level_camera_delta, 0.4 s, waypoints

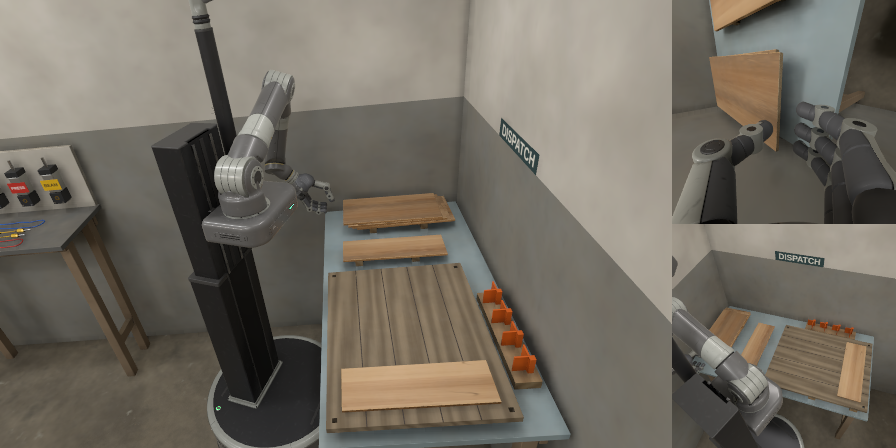R -127 922 1642, 70 71 -1, -71 70 0, 29, tips 0 -27 176, 30 24 178, 0 25 178, -30 25 178. Base. Camera 1041, -5 53 84, 100 9 0

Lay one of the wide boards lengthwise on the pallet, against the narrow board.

R543541501501500499499t500501500i500500500m500500500r500500500 B500500500
